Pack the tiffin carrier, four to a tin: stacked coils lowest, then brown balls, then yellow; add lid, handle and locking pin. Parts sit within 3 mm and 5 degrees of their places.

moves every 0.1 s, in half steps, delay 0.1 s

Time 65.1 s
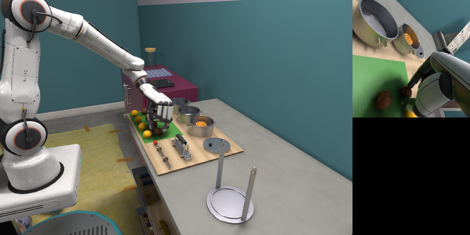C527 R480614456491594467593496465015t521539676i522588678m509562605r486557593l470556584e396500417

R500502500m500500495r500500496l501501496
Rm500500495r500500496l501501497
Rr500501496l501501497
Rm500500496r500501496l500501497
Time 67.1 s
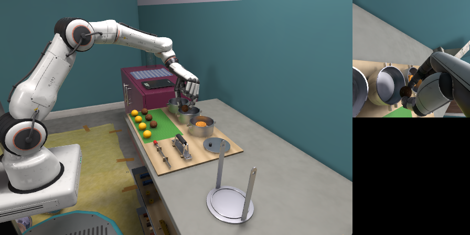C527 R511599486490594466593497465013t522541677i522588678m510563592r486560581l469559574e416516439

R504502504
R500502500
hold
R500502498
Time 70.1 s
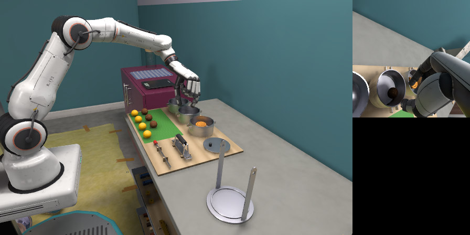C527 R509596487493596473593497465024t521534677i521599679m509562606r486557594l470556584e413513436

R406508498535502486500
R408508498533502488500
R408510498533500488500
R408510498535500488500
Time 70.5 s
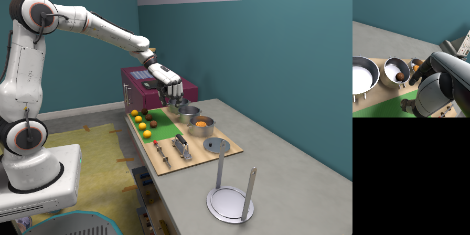C527 R490598488503600497593496463025t521534677i521599679m509562606r486557594l469556584e396500420

R408512496535500488500
R414516497531502490500
R422524499529502492500
R452530501518500495500
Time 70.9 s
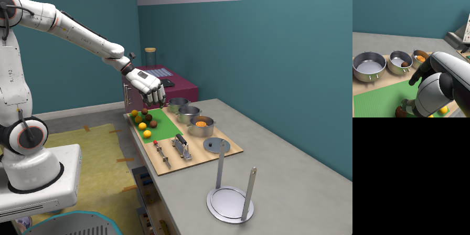C527 R471600489514597522592496462025t521534677i521599679m509562606r486557594l469556584e382496403

R478532499
R494522500502500502500
hold
hold
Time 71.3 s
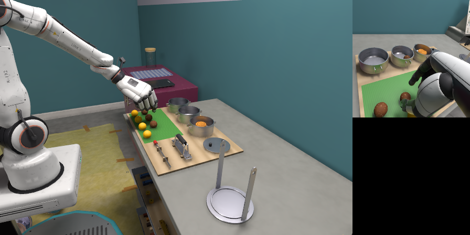C527 R465605489517594531592496461025t521534677i521599679m509562606r486557594l469556584e380495400

hold
hold
R502516500
R502528500
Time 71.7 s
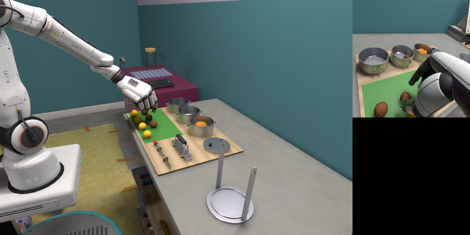C527 R465605489516594531592497461025t521534677i521599679m509562606r486557594l469556584e380495400

R500534500
R500530500
R500526500
R500520498498500500500
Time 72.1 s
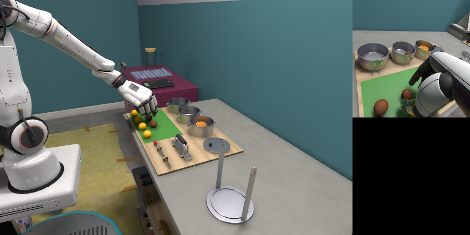C527 R465611489516594531592497461025t521534677i521599679m509562606r486557594l469556584e382496404

R498512498
hold
R500502500
Rt500505500i500495500
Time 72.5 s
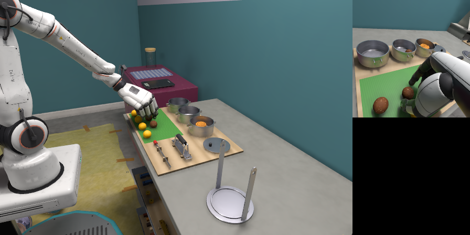C527 R465614489516594530592497461025t521534677i521599679m509562606r486557594l469556584e382496405

Rt500507500i500493500
Rt500507500i500492500
Rt500506500i500492500
Rt500505500i501492500
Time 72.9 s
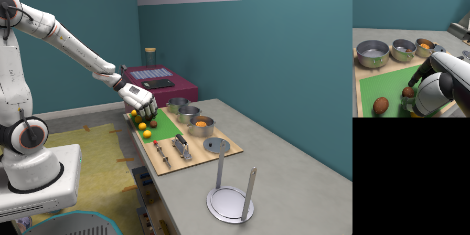C527 R465614489516594530592497461016t521540677i522592679m509562605r486557594l469556584e383496405

Rt500502499i500495498
Rt500506498i501492497m500500497r500500497l501500498
Rt501507498m500499495r500500496l501501496
Rt501509498m500499495r500500496
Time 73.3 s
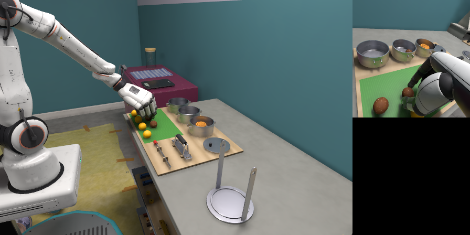C527 R465614489516594530592497461013t521541677i522588678m509562605r486557593l470556584e383496405

Rm500500495r499500496l501501496
Rm500500495r499500496l501501497
Rm500500496r500501496l500501497
Rm500500496r500501496l500501497
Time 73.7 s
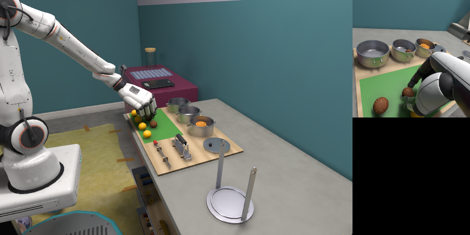C527 R465614489516594530592497461012t521542677i522588678m509562598r486557587l470557578e383496405

R500498498m500500496r500501496l500501497
R500484498
R500468500m500501497r499502498
R500446500
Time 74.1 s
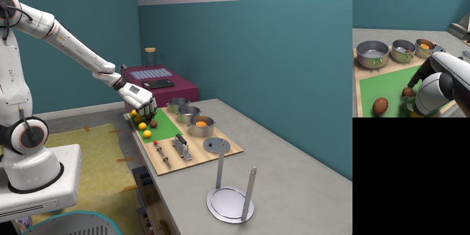C527 R465612489516594530592497461012t521542677i522588678m510562593r486558583l469558575e382496404

R508432502
R532438506
R560454510
R579480513
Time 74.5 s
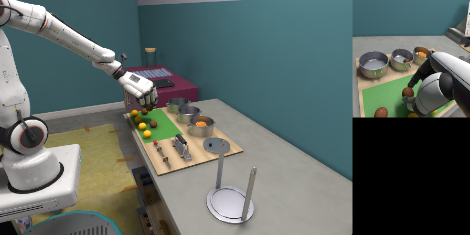C527 R468599490516594530592497461013t521542677i522588678m510563591r485560582l469558575e379495399

R591496514
R597508516
R599508516
R599508516
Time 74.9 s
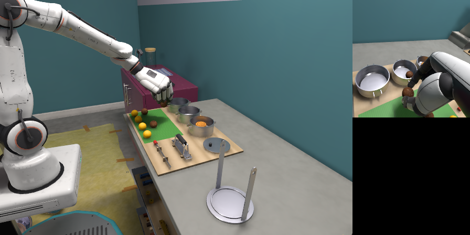C527 R487597493515594530592498462013t521542677i522588678m510563591r485560582l469558575e387497408

R595506514502500496500
R591506514
R581504513
R562504510
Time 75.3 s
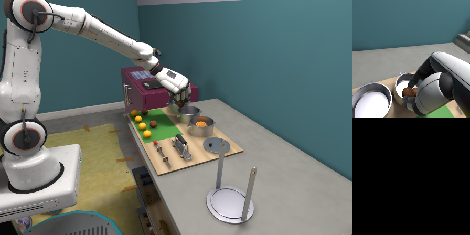C527 R508598497514594530593498462012t521542677i522588678m510563591r485560582l469558575e399500418

R538504506
R518502503
hold
hold
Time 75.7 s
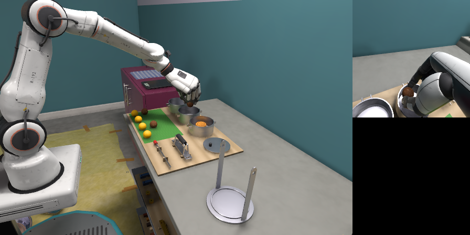C527 R517599499515594530593497462012t521542677i522588678m510563591r485560582l469558575e405503422

hold
R500518498
R500534498
R500544496
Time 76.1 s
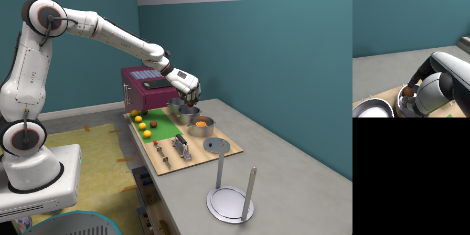C527 R517600499516594530592497462012t521542677i522588678m510563591r485560582l469558575e405503422

R500540498500502498500
R500534498
R498524500t502506499i501495499
R498512498t500502500i500498500
